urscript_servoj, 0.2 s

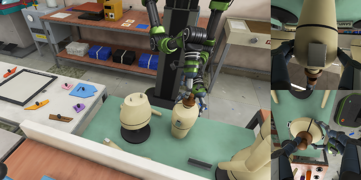R joints -35 39 85 -14 -86 -161, 617 125 263, 0 1 -100, -98 -22 -1, 74, tips 0 -48 145, 12 43 146, -12 42 147. L joints -11 -7 107 -55 -44 -47, 629 161 150, 89 -27 -37, 29 96 0, 99, tips 0 57 145, 12 -58 147, -12 -60 147. Torso joints 568. Base. Camera 1229 81 742, -72 -24 -65, -31 95 1
servoj([-0.6126, 0.6850, 1.4888, -0.2440, -1.5068, -2.8178]) # right
rq_move(106) # right
set_thumb([0.000, -0.048, 0.145]) # right
set_index([0.012, 0.043, 0.146]) # right
set_middle([-0.012, 0.042, 0.147]) # right
servoj([-0.2002, -0.1235, 1.8620, -0.9518, -0.7757, -0.8263]) # left
rq_move(55) # left
set_thumb([0.000, 0.057, 0.145]) # left
set_index([0.012, -0.058, 0.147]) # left
set_middle([-0.012, -0.060, 0.147]) # left
set_torso([0.568])
set_base([0.000, 0.000, 0.0000])

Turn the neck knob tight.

servoj([-0.6444, 0.6661, 1.5223, -0.2630, -1.5370, -2.7986]) # right
rq_move(120) # right
set_thumb([0.000, -0.040, 0.145]) # right
set_index([0.012, 0.043, 0.147]) # right
servoj([-0.2005, -0.1186, 1.8480, -0.9497, -0.7795, -0.8275]) # left
rq_move(84) # left
set_thumb([0.000, 0.019, 0.142]) # left
set_index([0.012, -0.027, 0.146]) # left
set_middle([-0.012, -0.024, 0.146]) # left
set_base([0.000, 0.000, 0.0002])
